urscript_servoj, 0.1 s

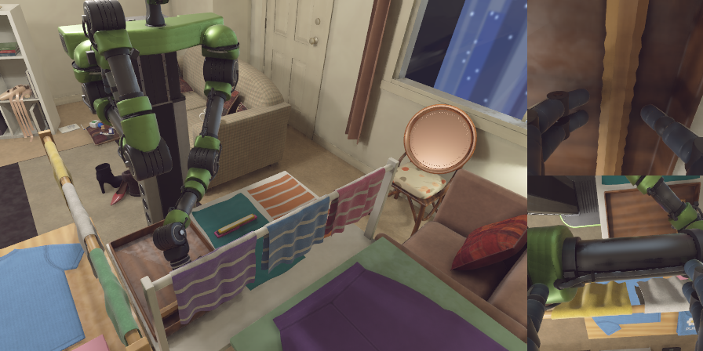R joints 2 78 132 1 110 -1, 249 -234 599, 0 0 -100, 100 0 0, 126, tips 0 -75 146, 12 74 147, -12 74 147. L joints -46 42 48 -32 -64 -125, 582 -230 33, 0 1 -100, 100 2 0, 49, tips 0 34 145, 12 -33 147, -12 -33 147. Torso joints 561. Base. Camera 1206 -457 1004, -62 51 -59, 61 79 5
servoj([0.0343, 1.3619, 2.3059, 0.0256, 1.9186, -0.0158]) # right
rq_move(0) # right
set_thumb([0.000, -0.075, 0.146]) # right
set_index([0.012, 0.074, 0.147]) # right
set_middle([-0.012, 0.074, 0.147]) # right
servoj([-0.8110, 0.7366, 0.8292, -0.5601, -1.1185, -2.1770]) # left
rq_move(155) # left
set_thumb([0.000, 0.034, 0.145]) # left
set_index([0.012, -0.033, 0.147]) # left
set_middle([-0.012, -0.033, 0.147]) # left
set_torso([0.561])
set_base([0.000, 0.000, 0.0000])

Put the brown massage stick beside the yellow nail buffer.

servoj([-0.8103, 0.7373, 0.8300, -0.5594, -1.1194, -2.1783]) # left
rq_move(159) # left
set_thumb([0.000, 0.031, 0.145]) # left
set_index([0.012, -0.030, 0.147]) # left
set_middle([-0.012, -0.030, 0.147]) # left
set_base([0.000, 0.000, 0.0001])
